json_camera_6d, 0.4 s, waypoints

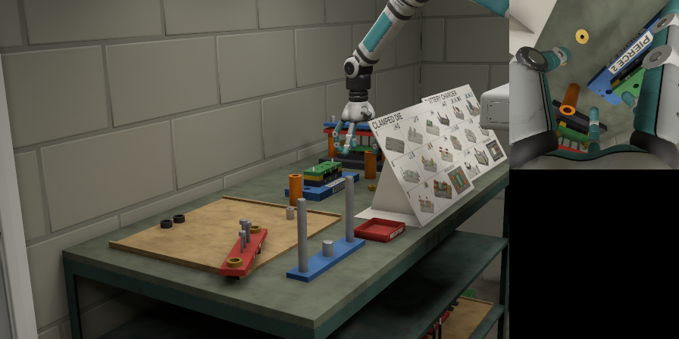R 325 -67 2010, 5 97 24, -68 -14 72, 101, tips 0 -63 147, 109 -35 133, 33 46 147, -33 46 146, -113 -37 129. Base. Camera 544, -4 -97 -23
{"arm": {"position": [0.325, -0.067, 2.010], "rotation": [-0.732, 0.194, -0.653, -0.680, -0.144, 0.719], "gripper": 0.101, "thumb": [0.000, -0.063, 0.147], "index": [0.109, -0.035, 0.133], "middle": [0.033, 0.046, 0.147], "ring": [-0.033, 0.046, 0.146], "little": [-0.113, -0.037, 0.129]}, "base": [0.000, 0.000, 0.000]}

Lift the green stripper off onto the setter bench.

{"arm": {"position": [0.272, -0.074, 2.007], "rotation": [-0.660, 0.202, -0.724, -0.751, -0.127, 0.648], "gripper": 0.080, "thumb": [0.000, -0.050, 0.147], "index": [0.112, -0.037, 0.129], "middle": [0.027, 0.038, 0.147], "ring": [-0.027, 0.037, 0.146], "little": [-0.113, -0.037, 0.129]}, "base": [0.000, 0.000, 0.000]}
